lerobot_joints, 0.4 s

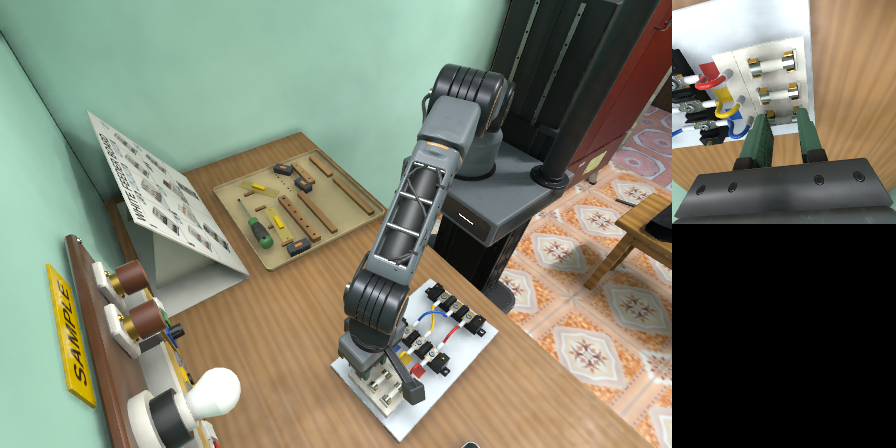R joints -26 58 64 0 58 -70, 589 256 863, 0 0 -100, 99 10 0, 30. Torso joints 498. Base. Camera 796 447 1484, -41 -56 -72, -81 58 0
{"j1.pos": -25.9, "j2.pos": 57.8, "j3.pos": 64.3, "j4.pos": 0.0, "j5.pos": 58.1, "j6.pos": -70.0, "grip.pos": 32, "t1.pos": 498.4, "forward.pos": 0.0, "left.pos": 0.0, "turn_left.pos": 0.0}

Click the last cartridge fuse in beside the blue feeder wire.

{"j1.pos": -25.9, "j2.pos": 57.7, "j3.pos": 64.3, "j4.pos": 0.0, "j5.pos": 58.2, "j6.pos": -70.0, "grip.pos": 19, "t1.pos": 498.5, "forward.pos": 0.0, "left.pos": 0.0, "turn_left.pos": 0.0}
